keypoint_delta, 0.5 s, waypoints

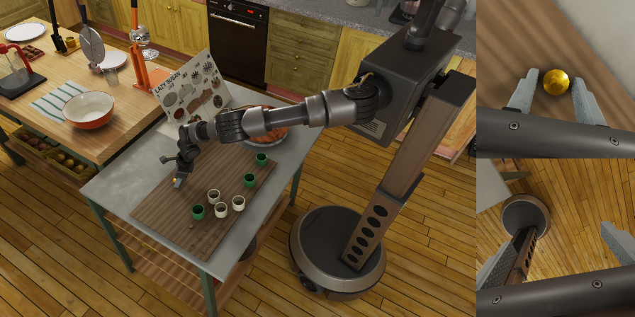R 635 638 1441, 0 100 0, 68 0 73, 110. L -259 1109 868, -34 94 -2, -6 0 100, 44. Base. Camera 1138, 0 75 67, 100 0 0

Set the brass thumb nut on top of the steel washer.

R500500500 L500491500500500480498500520 B500500500
